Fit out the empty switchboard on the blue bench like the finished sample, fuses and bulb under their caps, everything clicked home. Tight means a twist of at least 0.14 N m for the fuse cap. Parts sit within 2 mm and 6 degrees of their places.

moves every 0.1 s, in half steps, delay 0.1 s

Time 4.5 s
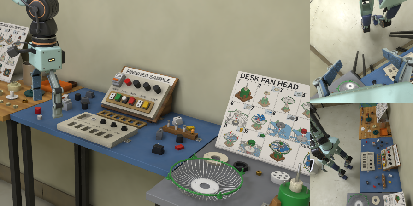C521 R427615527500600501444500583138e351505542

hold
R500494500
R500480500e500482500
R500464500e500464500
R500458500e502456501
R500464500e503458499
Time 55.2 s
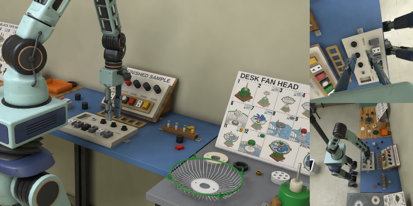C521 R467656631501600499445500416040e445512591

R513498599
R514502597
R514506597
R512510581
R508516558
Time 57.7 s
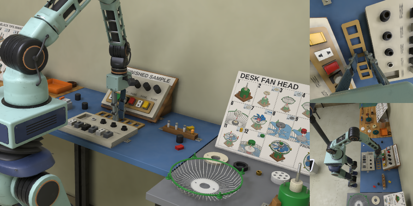C521 R469671657501600500445501416029e451529611

R504490506
R503490508
hold
hold
hold
R500500500500500500531
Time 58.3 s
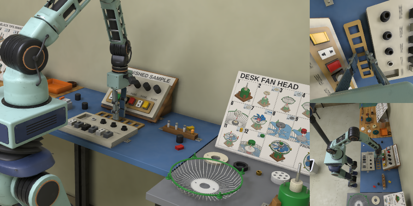C521 R470670658501600500445500416030e451529610

hold
hold
hold
hold
hold
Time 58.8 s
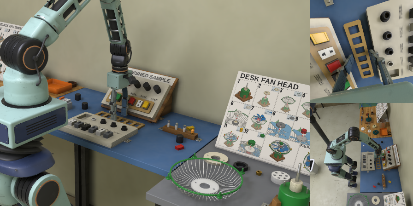C521 R470670658501600500445500416061e451529610

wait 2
R500502500
R500508500
R500512500
R500512500
R500508500
hold
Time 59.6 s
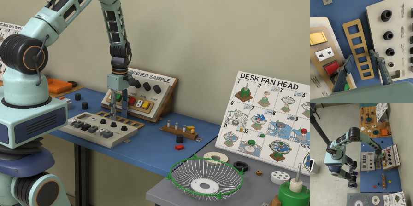C521 R470672658501600500445500416061e452531611

hold
hold
R500500500500500500460
R500500500500500500460
R500500500500500500460
R500500500500500500460
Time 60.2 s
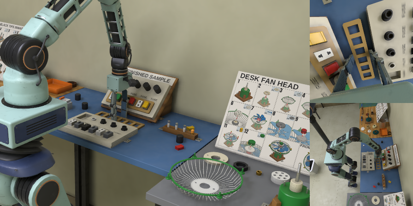C521 R470672658501600500445500416056e452531611

R500500500500500500490
R500500500500500500490
R500490500500500500490
R500472500
R495450491
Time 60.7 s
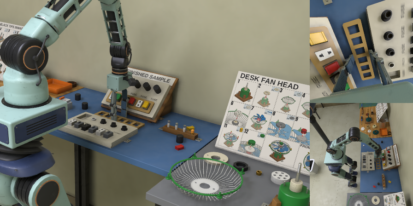C521 R470670658501600500445500416055e451529610

R482432475e470446464
R468436452
R453454431
R444476416
R441490413
